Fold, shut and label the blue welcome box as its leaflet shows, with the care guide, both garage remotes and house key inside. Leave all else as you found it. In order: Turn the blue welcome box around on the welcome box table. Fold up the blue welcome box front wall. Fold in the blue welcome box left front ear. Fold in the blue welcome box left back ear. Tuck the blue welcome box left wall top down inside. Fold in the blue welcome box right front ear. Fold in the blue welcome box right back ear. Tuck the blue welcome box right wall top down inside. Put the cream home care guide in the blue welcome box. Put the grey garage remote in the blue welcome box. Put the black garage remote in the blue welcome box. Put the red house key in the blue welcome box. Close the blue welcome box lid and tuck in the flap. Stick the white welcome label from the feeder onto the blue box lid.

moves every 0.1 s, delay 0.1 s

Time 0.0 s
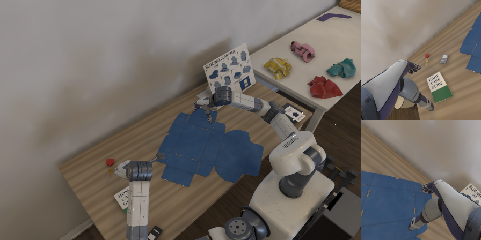C546 R528745490500600500434500575096t515488623i521606624m504606625r487607622l472604602e617735487 L451737390500600500566500425096t515512623i521394624m504394625r487393622l472396602e468737304

hold
R500498500 L500498500
R500494500e500494500 L500494500e500494500
R500488500e500488500 L500488500e500488500
R500482500e500482500 L500482500e500482500
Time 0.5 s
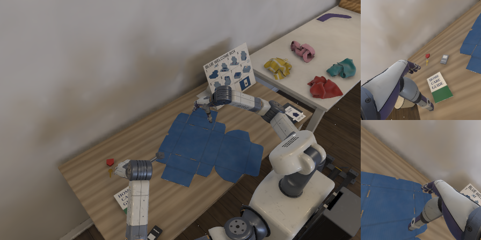C546 R528742490500600500434500575096t515488623i521606624m504606625r487607622l472604602e617733487 L450734390500600500566500425096t515512623i521394624m504394625r487393622l472396602e468735304

R500477500e500479500 L500478500e500479501
R500473500e499475500 L500473500e499476502
R500475500e499477500 L500475500e499478502
R500480500e500480500 L500479500e500481501
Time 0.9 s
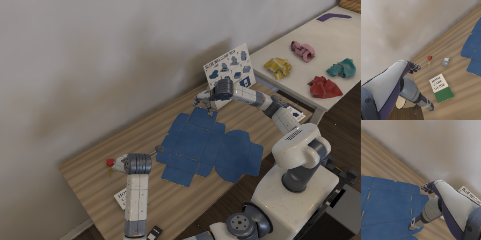C546 R528732490500600500434500575096t515488623i521606624m504606625r487607622l472604602e616723487 L451724390500600500566500425096t515512623i521394624m504394625r487393622l472396602e467726305

R500480500e500479500 L500479500e500480500
R500480500e500479500 L500480500e500479499
R500480500e500481500 L500481500e500481500
R500482500e500482500 L500481500e500481499
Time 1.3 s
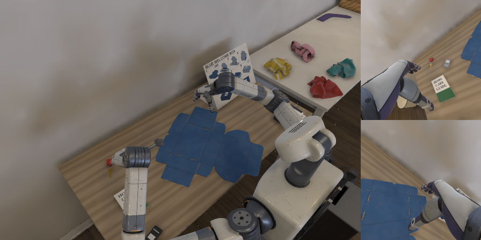C546 R528723490500600500434500575096t515488623i521606624m504606625r487607622l472604602e616715487 L451716390500600500566500425096t515512623i521394624m504394625r487393622l472396602e467717305

R500484500e500483500 L500483500e501482499
R500480500e500480500 L500480500e500480500
R500479500e500479500 L500480500e500479500
R500479500e500480500 L500480500e500480500
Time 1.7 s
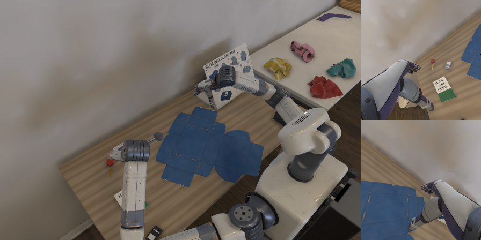C546 R528715490500600500434500575096t515488623i521606624m504606625r487607622l472604602e616707487 L451708390500600500566500425096t515512623i521394624m504394625r487393622l472396602e467709305

R500481500e500480500 L500480500e500480500
R500481500e500480500 L500481500e500480500
R500482500e500482500 L500482500e500481499
R500483500e500483500 L500483500e500483500
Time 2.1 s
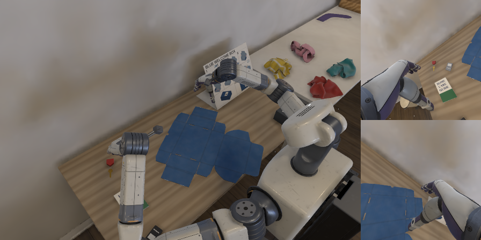C546 R528707490500600500434500575096t515488623i521606624m504606625r487607622l472604602e616699487 L451700390500600500566500425096t515512623i521394624m504394625r487393622l472396602e467701305

R500483500e500483500 L500483500e500484500
R500483500e501483500 L500483500e500483500
R500485500e501484500 L500484500e501483498
R500489500e502486500 L500488500e502484496
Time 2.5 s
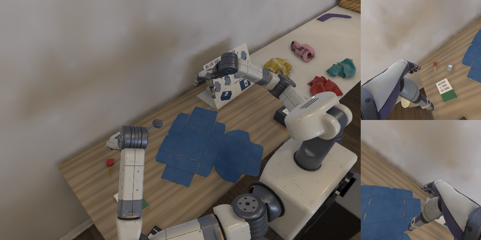C546 R528700490500600500434500575096t515488623i521606624m504606625r487607622l472604602e616691487 L451692390500600500566500425096t515512623i521394624m504394625r487393622l472396602e467694305

R500494500 Le501491497
hold
hold
hold
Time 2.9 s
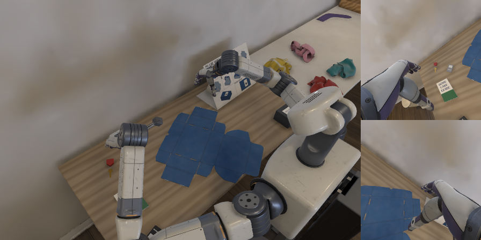C546 R528699490500600500434500575096t515488623i521606624m504606625r487607622l472604602e616690487 L451691390500600500566500425096t515512623i521394624m504394625r487393622l472396602e468691304

hold
hold
B500497500
R500500500 B500487500
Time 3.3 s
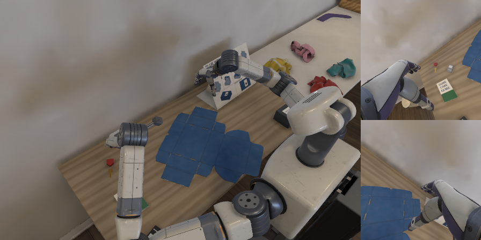C546 R528699490500600500434500575096t515488623i521606624m504606625r487607622l472604602e617690487 L451691390500600500566500425096t515512623i521394624m504394625r487393622l472396602e468691305

B500472500
B500458500
B500449500
B500449500
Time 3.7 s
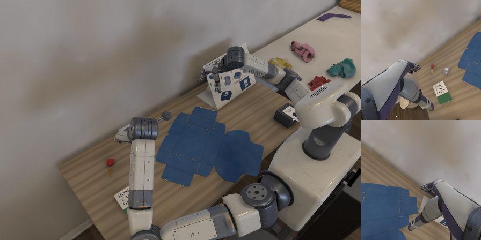C546 R540699501500600500434500575096t515488623i521606624m504606625r487607622l472604602e629690498 L463691401500600500566500425096t515512623i521394624m504394625r487393622l472396602e480691315

B500455500
B500468500
B500485501
hold
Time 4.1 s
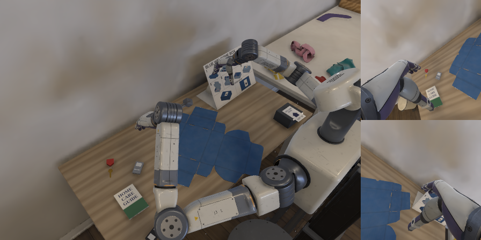C546 R553699512500600500433500575096t515488623i521606624m504606625r487607622l472604602e640690508 L475691412500600500566500425096t515512623i521394624m504394625r487393622l472396602e491691325

hold
hold
hold
hold
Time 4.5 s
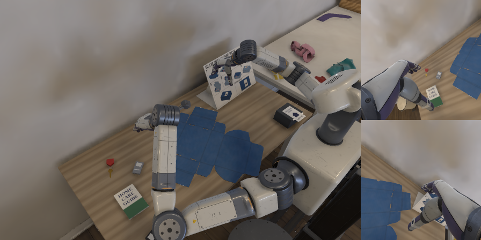C546 R550699510500600500433500575096t515488623i521606624m504606625r487607622l472604602e639690507 L473691410500600500567500425096t515512623i521394624m504394625r487393622l472396602e491691325

hold
hold
hold
hold
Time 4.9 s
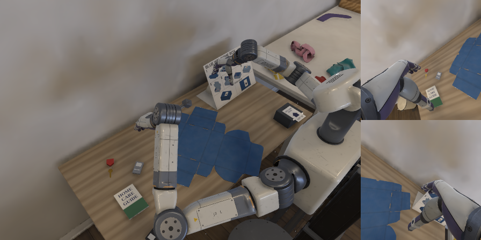C546 R551699511500600500433500575096t515488623i521606624m504606625r487607622l472604602e639690507 L474691410500600500566500425096t515512623i521394624m504394625r487393622l472396602e491691325

hold
Lt501499500i500499500
Lt524485503i501491496m500495499r500499500
Lt552455494i503480490m500483497r499490497l498497498
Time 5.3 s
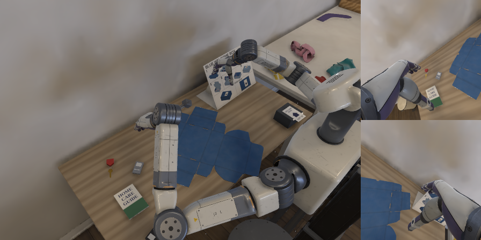C546 R551699511500600500433500575096t515488623i521606624m504606625r487607622l472604602e639690507 L474691410500600500566500425096t521509624i521393624m504393625r487393622l472396602e491691325

Lt558427475i505465476m500470490r497479491l496495496
Lt530411456i505468475m500463481r496475486l492488490
Lt494426457i503482483m500476486r496475481l490483484
Lm500487490r498484486l491484484
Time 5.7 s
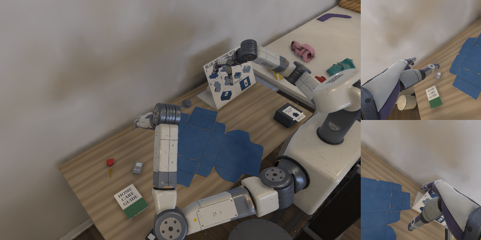C546 R551699511500600500433500575096t515488623i521606624m504606625r487607622l472604602e639690507 L474691410500600500566500425045t576416586i526359600m504354609r484366608l465386596e491691325

Lt484483491m500493493r499494495l496495494
Lt492497501i501501501m500509507r500504505l498498498
Lt493507510i502511510m501562520r502540521l501514510
Lt486514515i502525517m501604493r506588505l508552513
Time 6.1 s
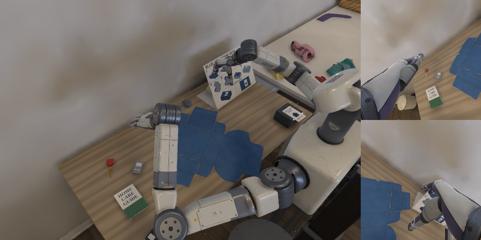C546 R551699511500600500433500575096t515488623i521606624m504606625r487607622l472604602e639690507 L474691410500600500566500425020t557401580i527364605m504368618r483369611l461383592e491691325

Lt478519514i502524515m501593450r507596460l516579486
Lt479514508r504560440l514564457
Lt487508503i500508504r502517455l511528453
Lt495503500i500504502l504503474
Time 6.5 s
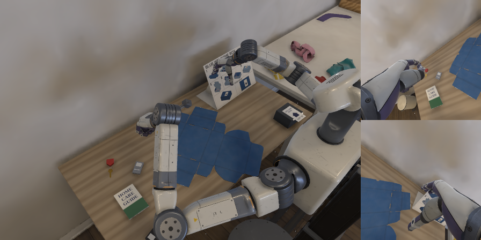C546 R551699511500600500433500575096t515488623i521606624m504606625r487607622l472604602e639690507 L474691410500600500567500425000t534419594i529388620m505461570r490463565l478463563e491691325

Lt500503501m500499494r500499494
Rt501501500i500501500 Ll500500497
Rt524515503i501509496m500505499r500501500 Lt500502501r500499497
Rt552545494i502520490m500517497r499510496l499503498 Lt500501500
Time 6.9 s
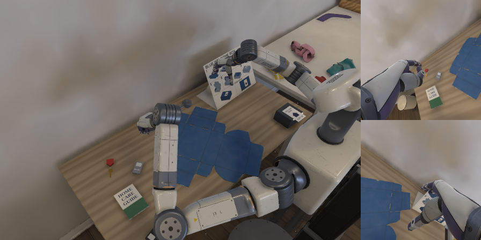C546 R551699511500600500433500575096t516489623i521606624m504606625r487607622l472604602e639690507 L474691410500600500566500425000t533422595i529390621m505460564r490462560l478463555e491691325

Rt558573475i505535476m500530490r498521491l496505496 Lt499500500r500500499
Rt530589456i505532475m500537481r496525486l491512490
Rt494574457i503518483m500529481r496525482l489518483
Rt480544474m501515488r497516487
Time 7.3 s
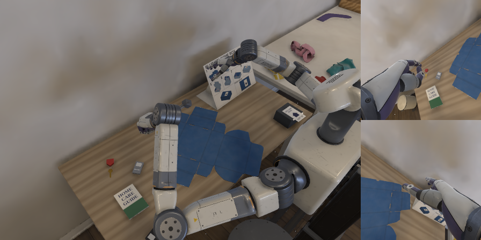C546 R551699511500600500433500575046t576584586i526641600m504647608r484634608l465614595e639690507 L474691410500600500566500425000t532422595i529390621m505460564r490462559l478463554e491691325

Rt484517491m501503497r499505496l496505495
Rt493502501i502499502m500485512r500495505l499502498
Rt492493510i502490509m500438522r502460520l501486510
Rt487486515i503481515m500398492r506413503l508446514
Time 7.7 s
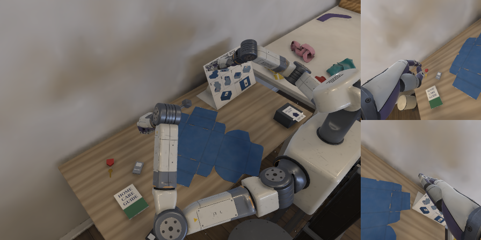C546 R551699511500600500433500575020t557598580i527638604m504630619r483629611l461618591e639690507 L474691410500600500566500425000t532422595i529390621m505460564r490462559l478463554e491691325

Rt478481514i502478515m501409449r507406459l516420487
Rt479485510r505439442l514435457
Rt486493502i500489506r502483453l512472453
Rt495497500i499492503
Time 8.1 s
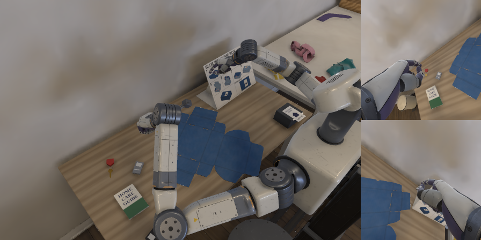C546 R551699511500600500433500575000t534580595i529615619m505539570r490536565l478536563e639690507 L474691410500600500566500425000t532422595i529390621m505460564r490462559l478463554e491691325

Rt500498501m500501494r500501493
R502505500500499500500t501498501l500501497 L504505501500502500500
R509521500500495501500t500498500 L514522503500508500500
R515536500500491501500t500499499l500500499 L525537504500513500500
